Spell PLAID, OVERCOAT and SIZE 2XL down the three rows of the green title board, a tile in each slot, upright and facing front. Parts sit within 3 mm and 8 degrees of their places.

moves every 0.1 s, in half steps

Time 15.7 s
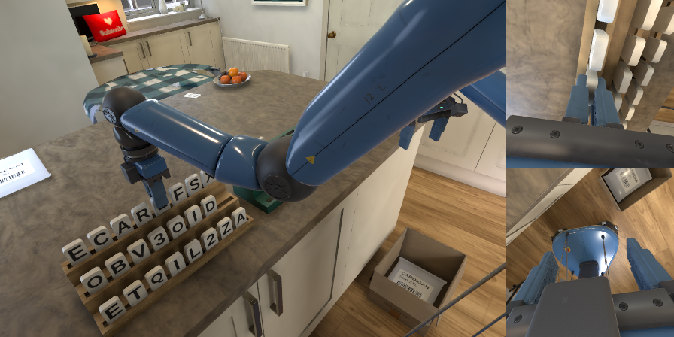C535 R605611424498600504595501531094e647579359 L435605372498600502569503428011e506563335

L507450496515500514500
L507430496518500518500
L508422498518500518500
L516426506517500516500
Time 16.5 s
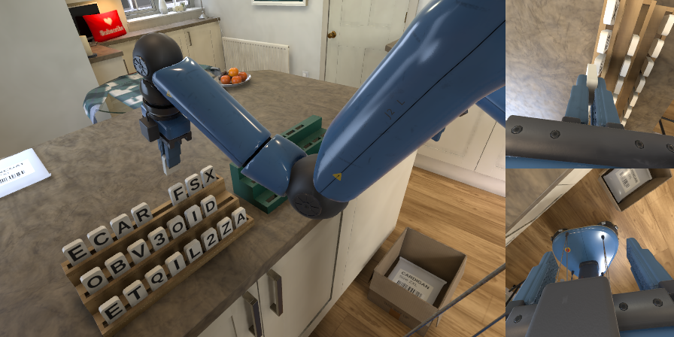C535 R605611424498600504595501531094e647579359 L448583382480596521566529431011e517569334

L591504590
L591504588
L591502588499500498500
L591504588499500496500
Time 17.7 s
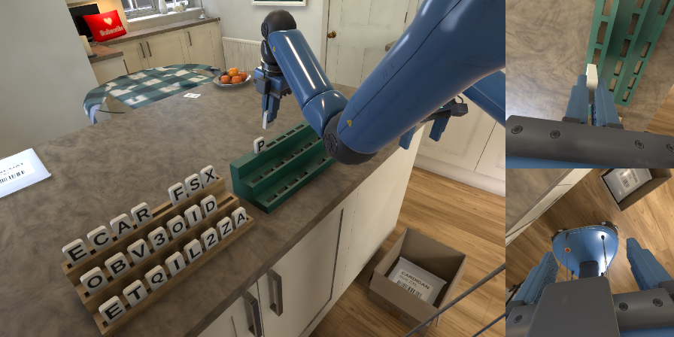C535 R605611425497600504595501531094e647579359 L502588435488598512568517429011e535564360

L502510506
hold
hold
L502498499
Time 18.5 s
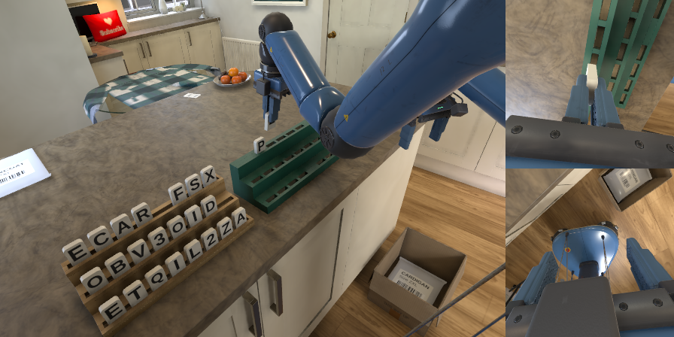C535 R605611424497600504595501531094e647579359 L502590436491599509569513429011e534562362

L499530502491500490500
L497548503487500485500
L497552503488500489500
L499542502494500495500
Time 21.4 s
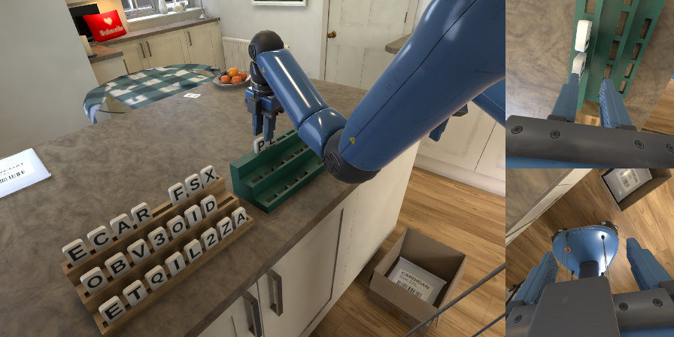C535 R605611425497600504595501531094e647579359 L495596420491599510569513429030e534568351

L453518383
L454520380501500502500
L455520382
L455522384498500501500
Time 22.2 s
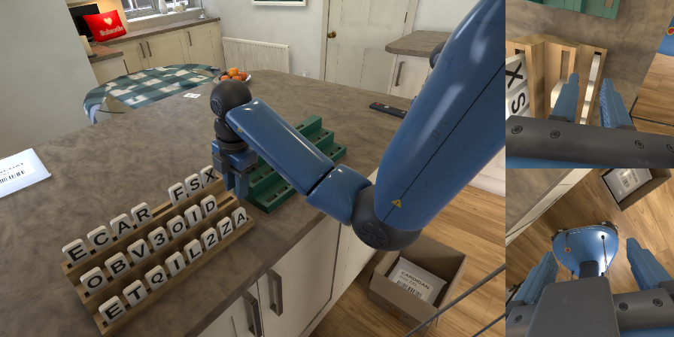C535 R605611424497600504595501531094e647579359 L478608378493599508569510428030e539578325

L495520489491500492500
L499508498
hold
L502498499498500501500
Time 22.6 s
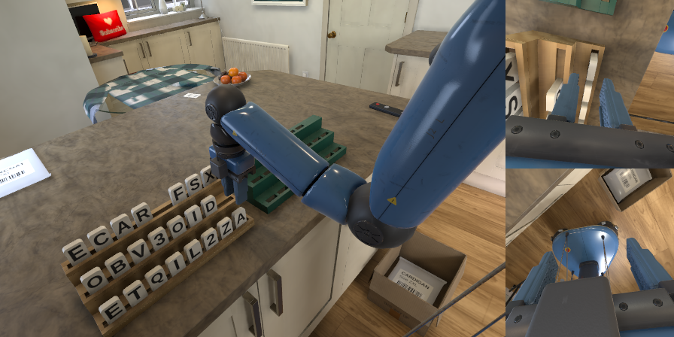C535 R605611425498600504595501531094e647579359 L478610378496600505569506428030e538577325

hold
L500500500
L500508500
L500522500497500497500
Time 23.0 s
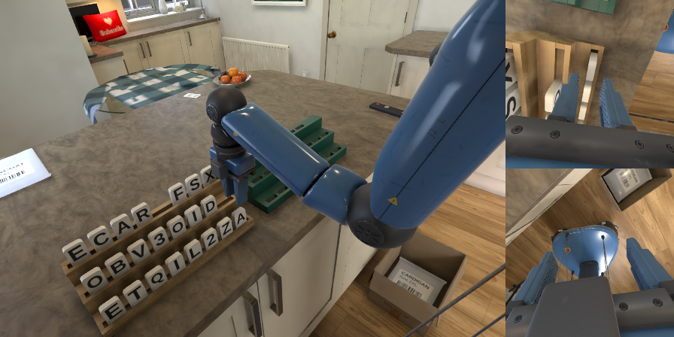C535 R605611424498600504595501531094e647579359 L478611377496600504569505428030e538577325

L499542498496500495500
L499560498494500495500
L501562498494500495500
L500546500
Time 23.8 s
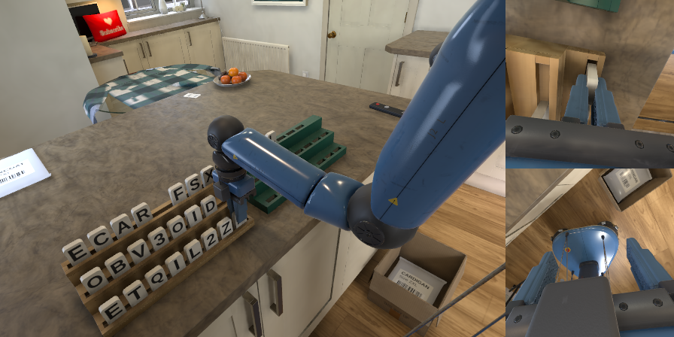C535 R605611424497600504595501531094e647579359 L478626377500600500569500428011e538578325

hold
hold
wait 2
L501488498503500503500
L501472498508500506500
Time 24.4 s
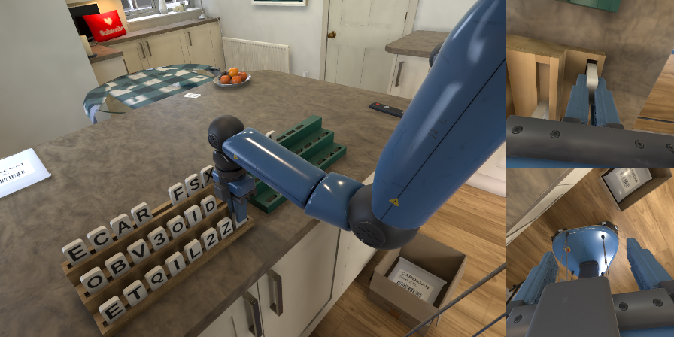C535 R605611424498600504595501531094e647579359 L478625377499600501569501428011e539578325

L504450501509500508500
L507428508509500508500
L519422530509500508500
L529426556507500508500
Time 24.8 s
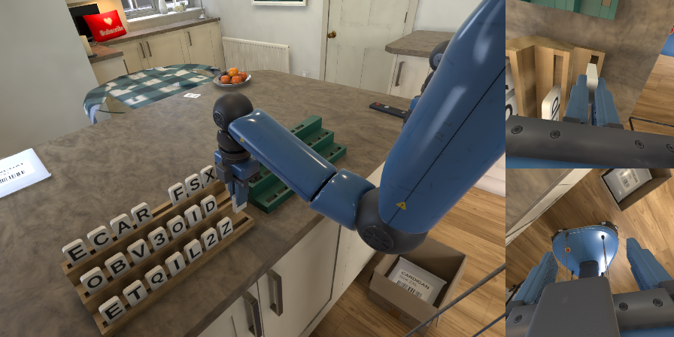C535 R605611424498600504595501531094e647579359 L480611380492599508569511428011e540578324

L542438584506500507500
L549452602506500505500
L551460610505500503500
L553462609505500503500
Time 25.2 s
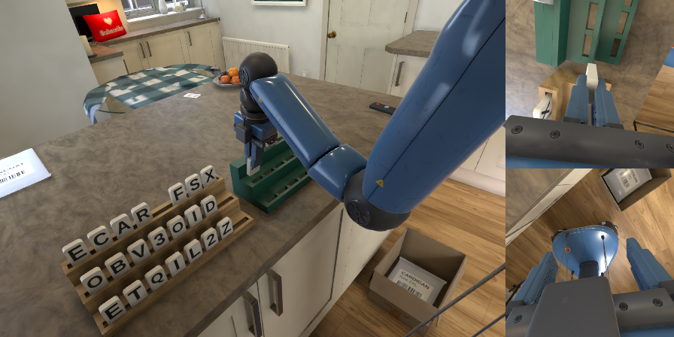C535 R605611424498600504595501531094e647579359 L491599401488599512568517429011e538576334

L553464609
L553464609502500501500
L551462608501500498500
L548464607496500495500
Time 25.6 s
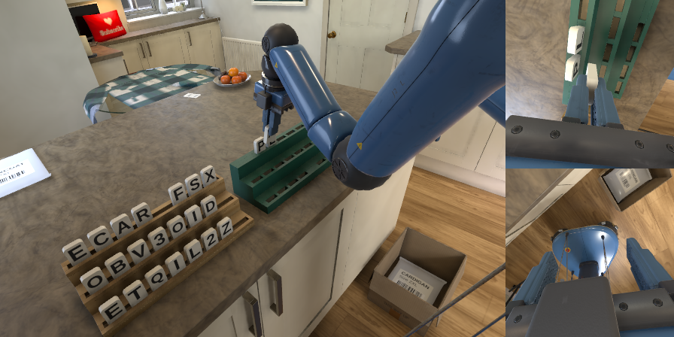C535 R605611424498600504595501531094e647579359 L503591425487598513568518429011e537569352

L541474594493500492500
L532486578493500490500
L520498553491500490500
L508508527491500490500
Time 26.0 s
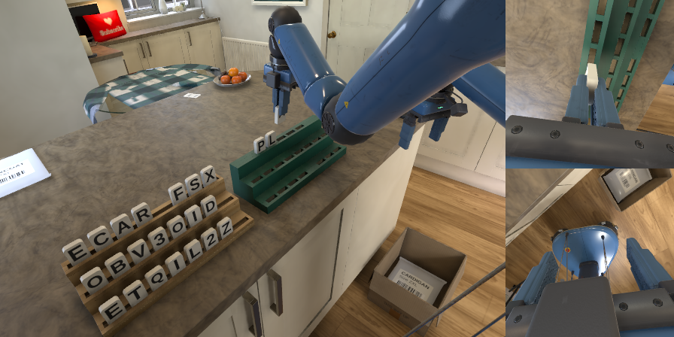C535 R605611425498600504595501531094e647579359 L510588443494600505569508428011e536558368

L500508508496500493500
hold
L499498498
hold
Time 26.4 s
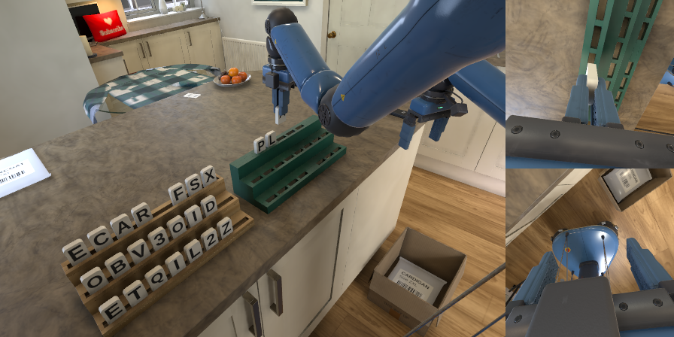C535 R605611424498600504595501531094e647579359 L510589444497600504570505428011e535556370

hold
hold
L500500500
L500500500
hold
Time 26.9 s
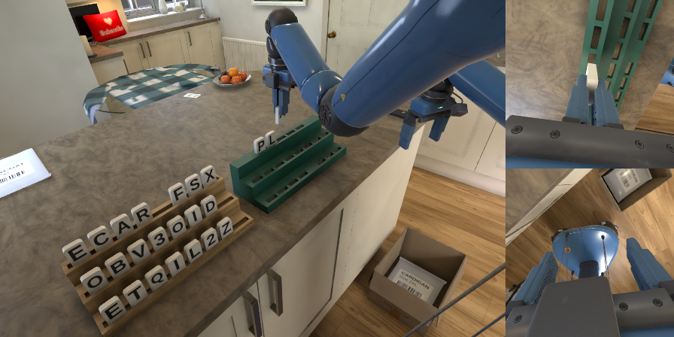C535 R605611424498600504595501531094e647579359 L510589444497600504570505428011e535556370

L500498500
hold
hold
L500510500498500499500
L498524501
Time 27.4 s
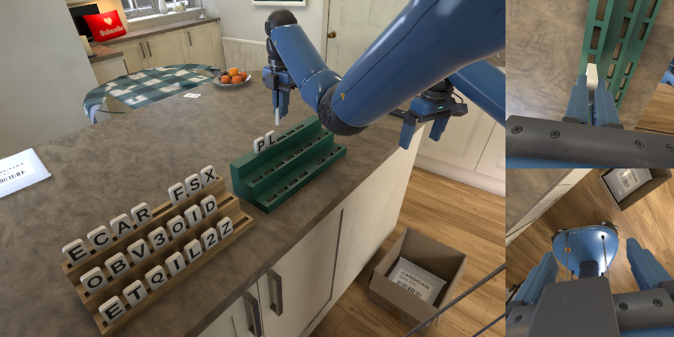C535 R605611424497600504595501531094e647579359 L510591445497600502570504428011e535556370

L498542501497500497500
L498554501496500495500
L498548499497500497500
L499536498
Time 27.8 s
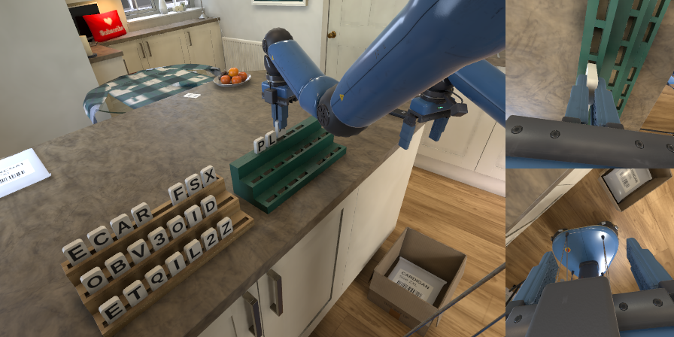C535 R605611424498600504595501531094e647579359 L510601445500600500570500428011e534556370

L500526500
L502520499
L500516500
L500514500
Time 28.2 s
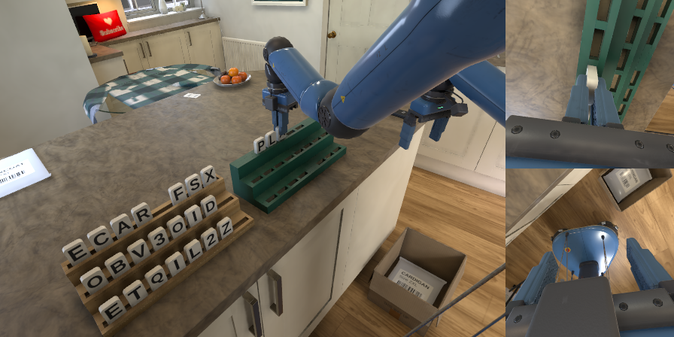C535 R605611424497600504595501531094e647579359 L510606445500600500570500428011e535557369

L500508500
hold
hold
L500502500500500500519
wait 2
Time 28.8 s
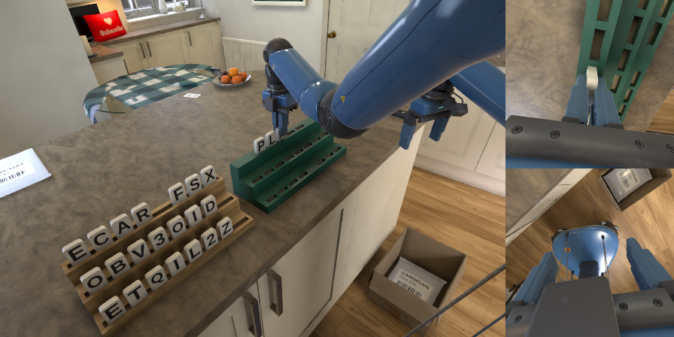C535 R605611424497600504595501531094e647579359 L510606445500600500570500428017e535557369

L500500500
hold
hold
L499492498
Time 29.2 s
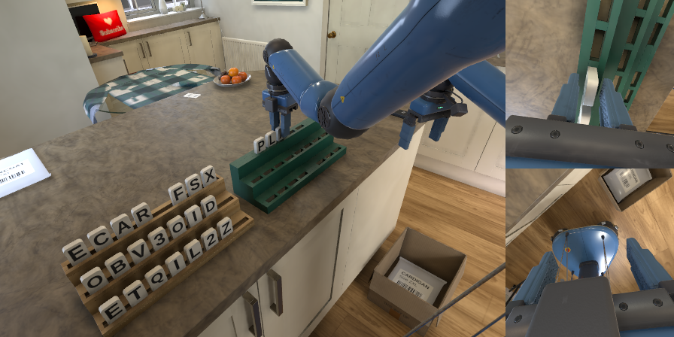C535 R605611424498600504595501531094e647579359 L510606445500600500570500428030e535557369

L500482500
L497468497503500503500
L493452490508500506500
L478450469509500508500
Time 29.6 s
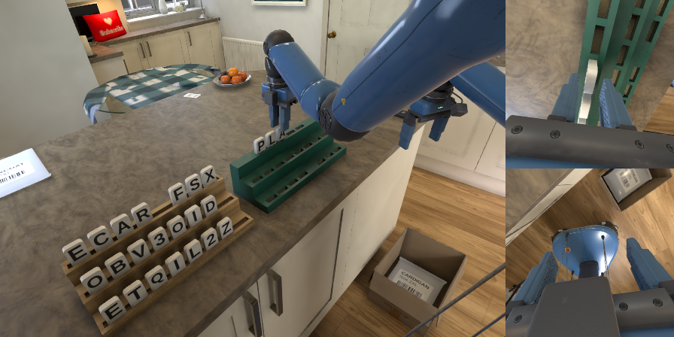C535 R605611425498600504595501531094e647579359 L509599444498600503570504428030e535558368

L458462444509500510500
L441482421507500508500
L428494407506500507500
L422500400506500505500
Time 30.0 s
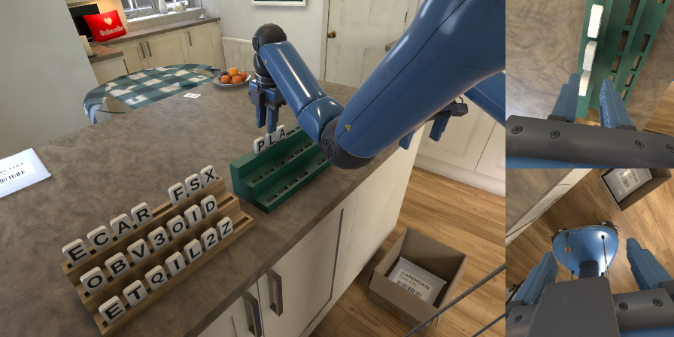C535 R605611424497600504595501531094e647579359 L497594428491599510569513429030e533566355

L422504400504500505500
L423504402502500506500
L425502401501500504500
L424502399501500502500
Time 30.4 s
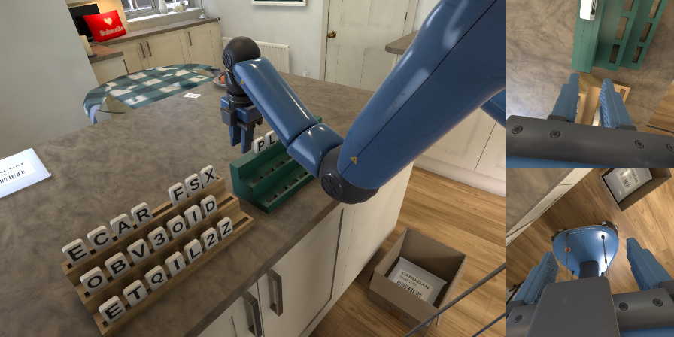C535 R605611424497600504595501531094e647579359 L480595406488598513568517429030e530572341

L422504400501500502500
L422504400
L425504401
L431506410
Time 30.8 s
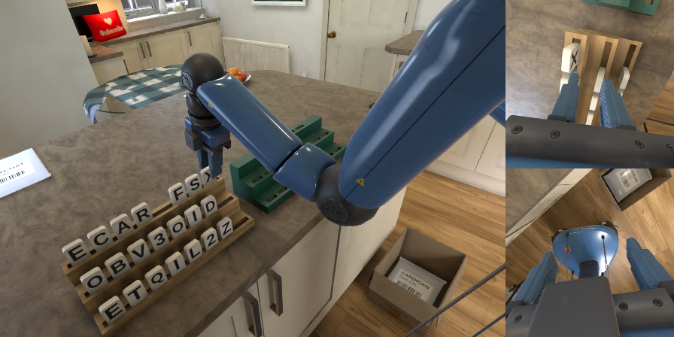C535 R605611424497600504595501531094e647579359 L462595383488598513568518429030e526573332

L445512427498500499500
L459516447494500495500
L477518471492500494500
L490512488493500496500
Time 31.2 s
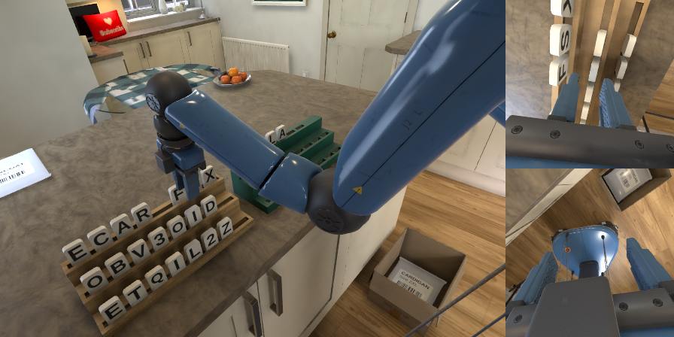C535 R605611424497600504595501531094e647579359 L453599371491599510568514428030e522572329

hold
hold
L502500499
hold
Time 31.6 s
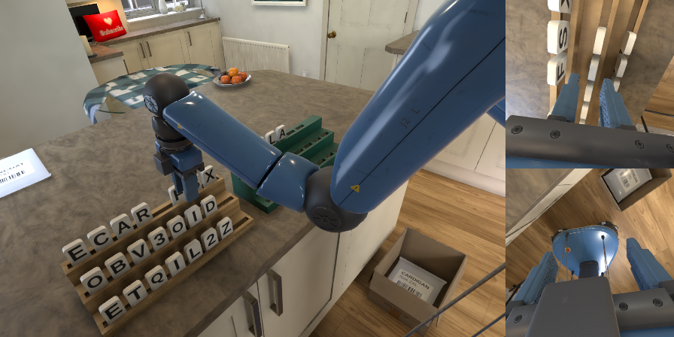C535 R605611424498600504595501531094e647579359 L453599371491599509569512428030e522572329

hold
L500514500497500497500
L500532500491500492500
L500554500488500489500
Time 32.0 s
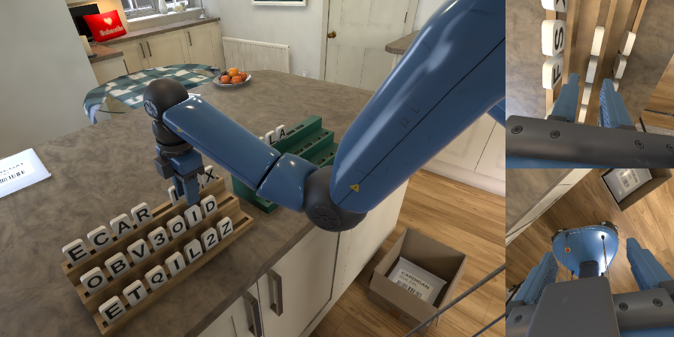C535 R605611424497600504595501531094e647579359 L453603371494600506569508428030e521572330

L500568500488500489500
L500556500494500493500
L500536500498500499470
L500520500
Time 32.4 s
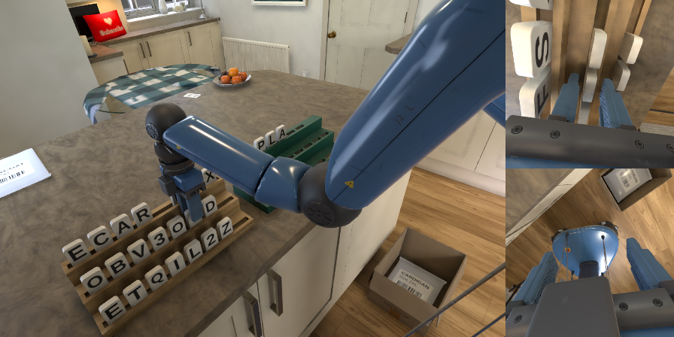C535 R605611425498600504595501531094e647579359 L452615371500600500569500428030e520571331

L500508500
L502502499
hold
hold
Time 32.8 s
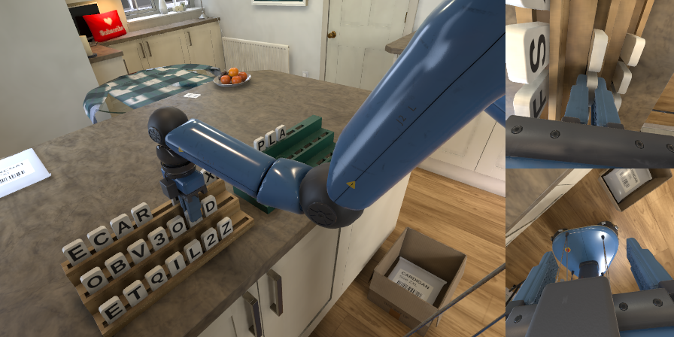C535 R605611424497600504595501531094e647579359 L453617371500600500569500428011e521572331

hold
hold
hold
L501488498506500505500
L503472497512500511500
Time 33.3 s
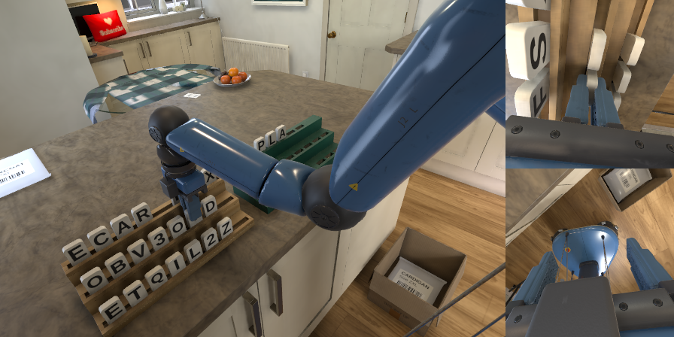C535 R605611425498600504595501531094e647579359 L453615371497600503569504428011e522572330

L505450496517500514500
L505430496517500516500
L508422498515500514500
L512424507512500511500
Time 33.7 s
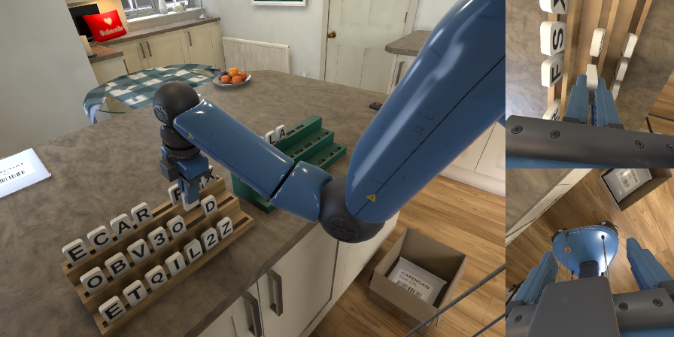C535 R605611424497600504595501531094e647579359 L454599370485598515568521429011e526575326

L529440533506500507500
L547458559503500503500
L561474580502500501500
L574486593502500501500
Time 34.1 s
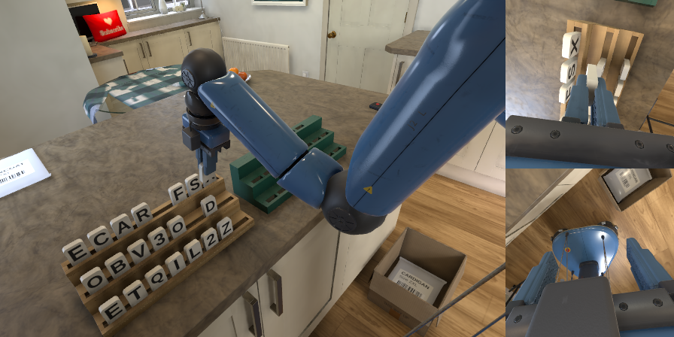C535 R605611424498600504595501531094e647579359 L466591384483597517567525430011e529575330

L579490598
L579492598
L578492596
L577492596
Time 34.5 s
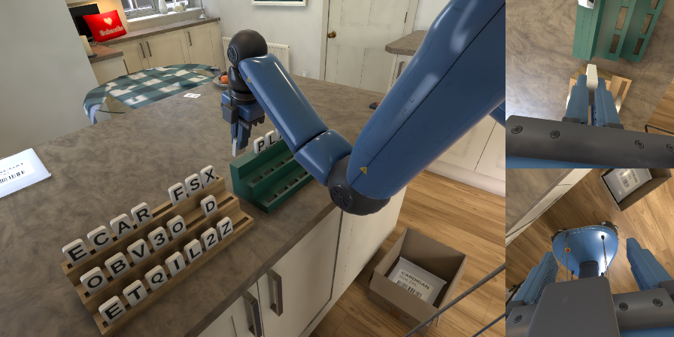C535 R605611424498600504595501531094e647579359 L484589406482597518567525430011e533573338

L575490599499500498500
L577490598499500496500
L578490600496500493500
L576490601493500492500
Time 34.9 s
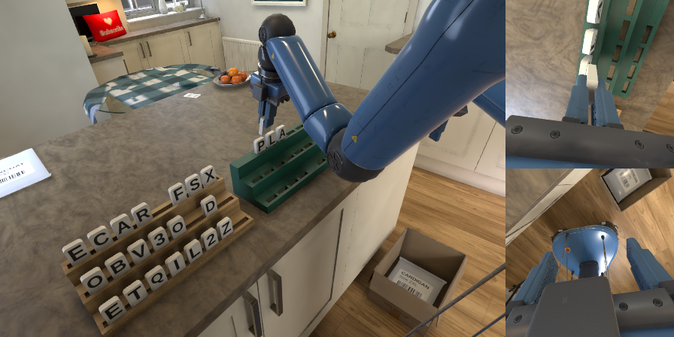C535 R605611424498600504595501531094e647579359 L501587429485598514568520430011e536568352

L573490599491500490500
L570492596490500486500
L560498582490500486500
L547506565490502488500
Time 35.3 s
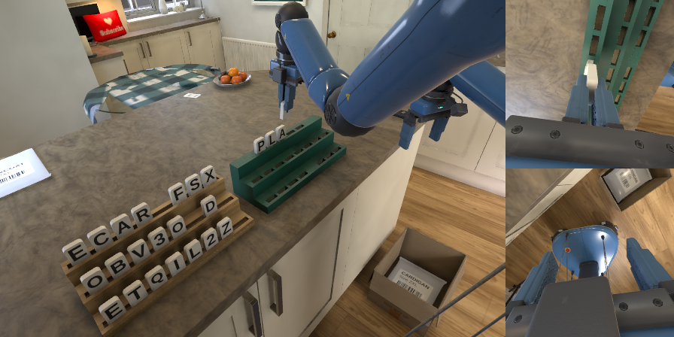C535 R605611425498600504595501531094e647579359 L516587448494600505569508428011e538556370

L527512542490502488500
L511512522491500490500
L502508508496500493500
hold
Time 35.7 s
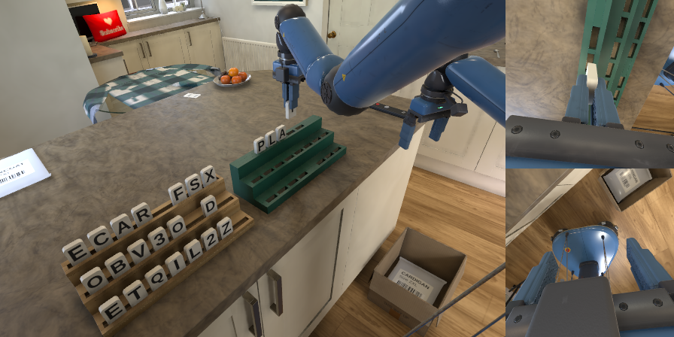C535 R605611425498600504595501531094e647579359 L519589453500600500569500428011e537549378

hold
hold
L500510500
L498524501
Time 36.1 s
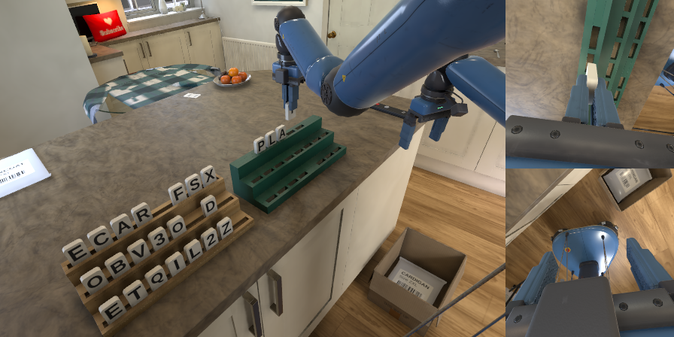C535 R605611424497600504595501531094e647579359 L518591453500600500569500428011e537550377

L498542499
L498552499
L499546498
L499534498
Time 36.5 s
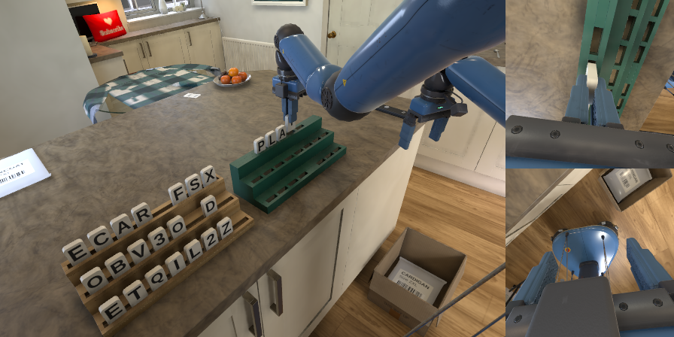C535 R605611424498600504595501531094e647579359 L518601453500600500569500428011e537551376

L500524500
L502520499
L500518500
L500514500
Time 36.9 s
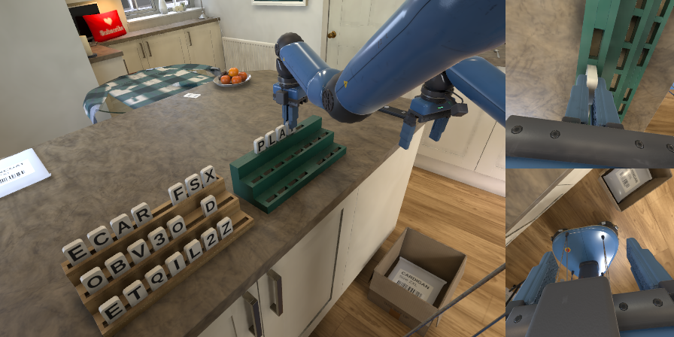C535 R605611424497600504595501531094e647579359 L518605453500600500569500428011e538552375

L500506500
hold
L500502500
hold
L500502500500500500519
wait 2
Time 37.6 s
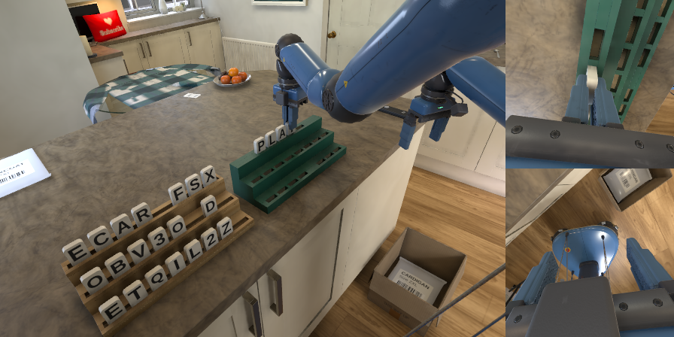C535 R605611424497600504595501531094e647579359 L518606453500600500569500428011e538552375

hold
hold
hold
L500496500
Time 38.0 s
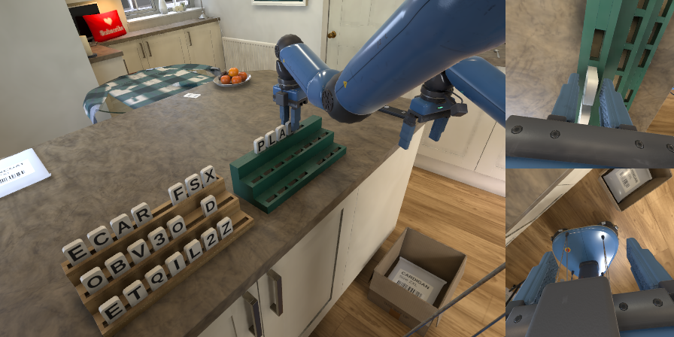C535 R605611425498600504595501531094e647579359 L518606453500600500569500428030e538552375

L499486498
L499474498
L496460493503500503500
L487448483506500505500
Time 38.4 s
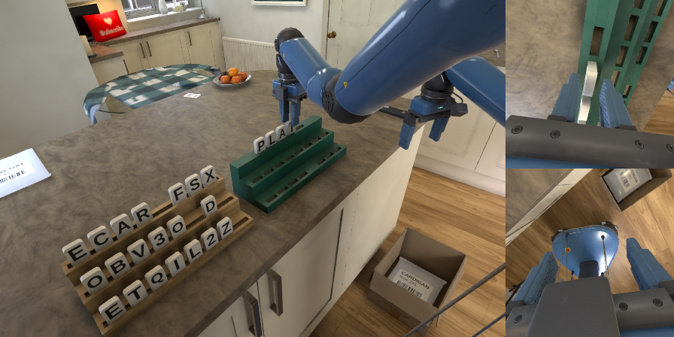C535 R605611425497600504595501531094e647579359 L518600452499600501569502428030e538553374

L467458458506500507500
L448474432509500510500
L435490413509500510500
L425498401507500508500
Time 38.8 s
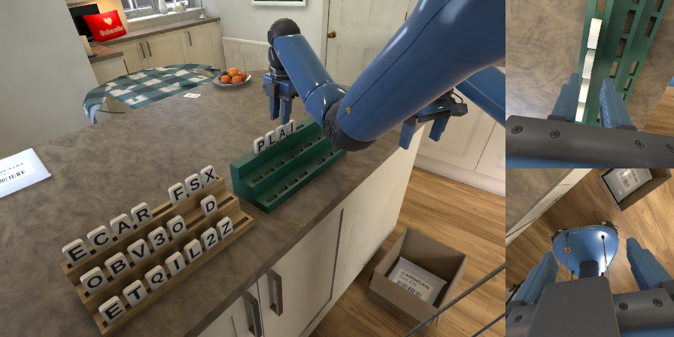C535 R605611425497600504595501531094e647579359 L507594439493599508569511428030e536562363

L422504398504500505500
L424506398503498503500
L422504400
L422504400501500504500
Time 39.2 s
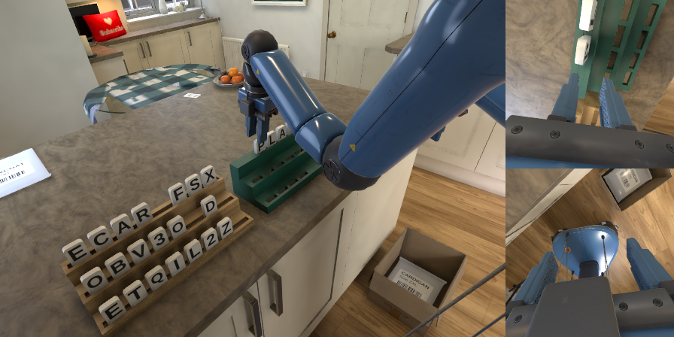C535 R605611424497600504595501531094e647579359 L490594416490599512569516429030e533570347

L424506399
L424506398501500502500
L424504399501500502500
L426506405
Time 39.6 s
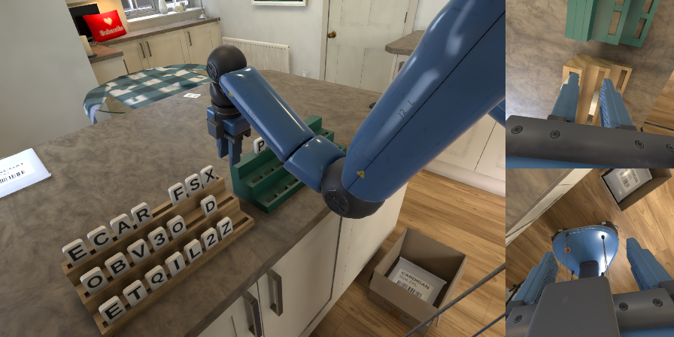C535 R605611424497600504595501531094e647579359 L473595394488598513568518429030e530573335

L436512419498500501500
L452514435496500499500
L469518459495500497500
L484518482494500495500
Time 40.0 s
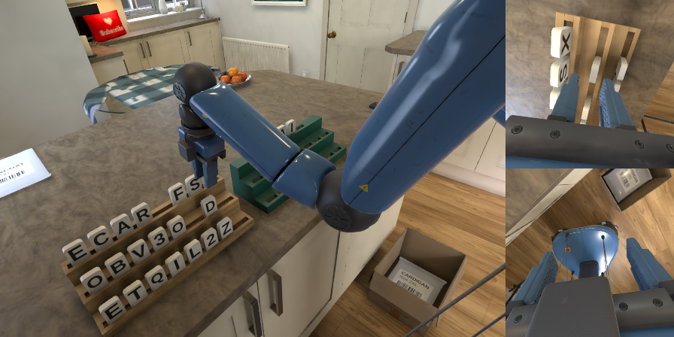C535 R605611424497600504595501531094e647579359 L461598380489599512568516429030e527574331

L496510493
L499502498
hold
hold
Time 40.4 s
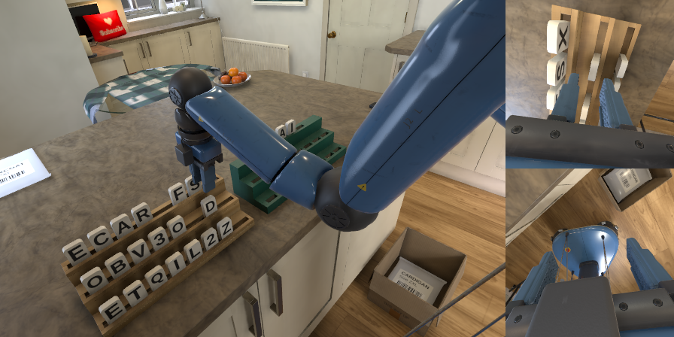C535 R605611424498600504595501531094e647579359 L461600379491599510569514429030e526574331

L500514500495500497500
L500532500491500492500
L500552500488500487500
L500566500486500488500
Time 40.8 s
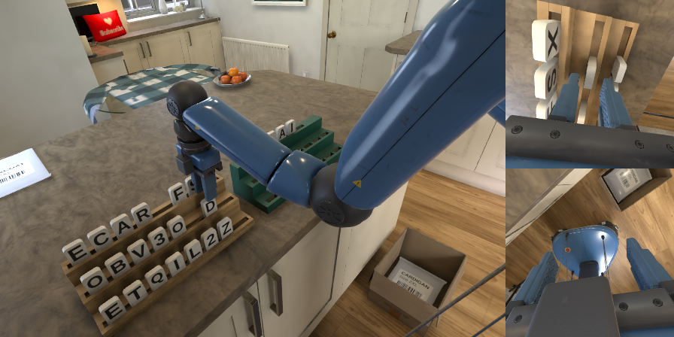C535 R605611424497600504595501531094e647579359 L461609379498600502569503428030e525573332

L498556501491500492500
L500536500497500497470
L502518499
L502508499
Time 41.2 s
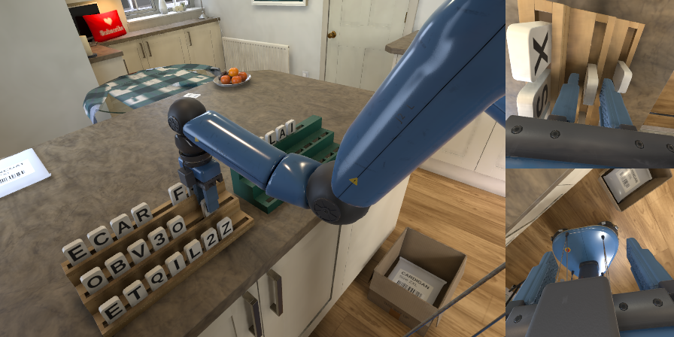C535 R605611424498600504595501531094e647579359 L461616379500600499569499428030e524572333

hold
hold
hold
hold
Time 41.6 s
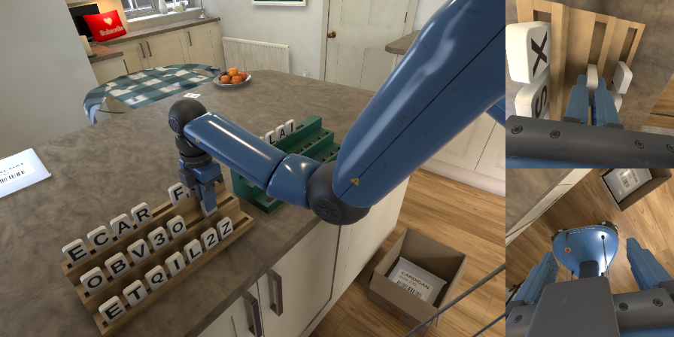C535 R605611424498600504595501531094e647579359 L461616379500600499569499428011e524572333

hold
hold
L501488498506500507500
L503472497512500511500
L508448498514500512500
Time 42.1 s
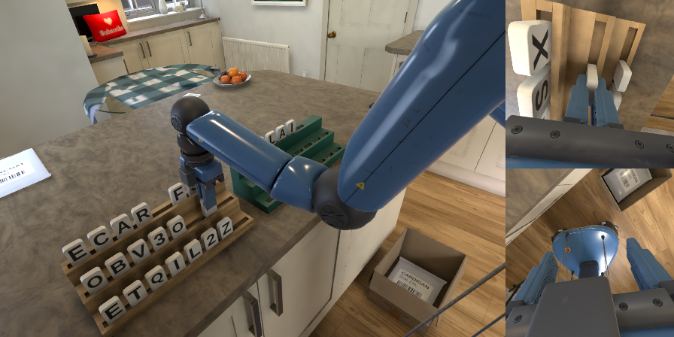C535 R605611425498600504595501531094e647579359 L461614379496600504569506428011e527574331

L512430505514500512500
L524430524512500511500
L541438548506500507500
L560456574503500503500
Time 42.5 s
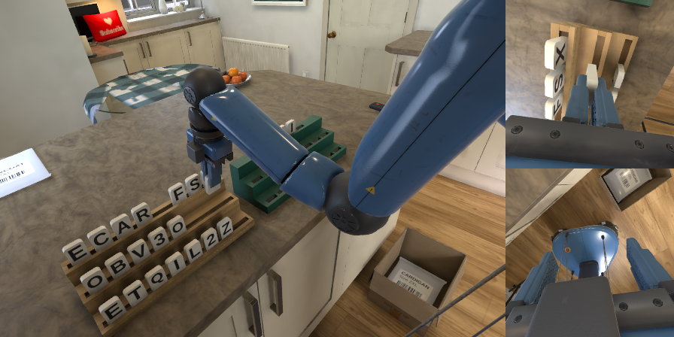C535 R605611424498600504595501531094e647579359 L467599384488598513568518429011e530575331

L574472593503500503500
L579482598
L579484598502500501500
L580484599502500499500
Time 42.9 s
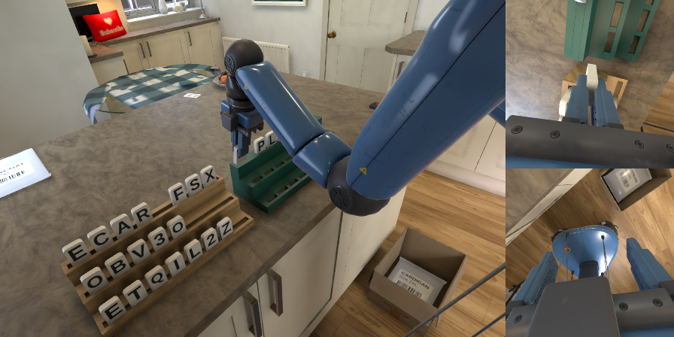C535 R605611425498600504595501531094e647579359 L484594405485598514568520429011e534573339

L580484599
L578484600499500496500
L578484600
L578482600499500496500
